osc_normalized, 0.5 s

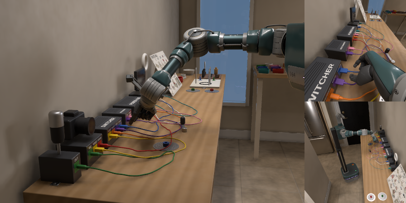R 634 -286 77, 52 -26 -82, -45 -89 0, 13, tips 15 26 124, 16 66 125, 6 44 74, -10 40 66, -22 39 59. Base. Camera 697 1005 454, -11 -97 -23, -99 11 -2

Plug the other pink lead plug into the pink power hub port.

[0.026, -0.017, -0.020, 0.000, 0.000, 0.000, 0.73, 0.000, 0.000, 0.000, 0.000, 0.000, 0.000, 0.000, 0.000, 0.000, 0.000, 0.000, 0.000, 0.000, 0.000, 0.000, 0.000, 0.000, 0.000]
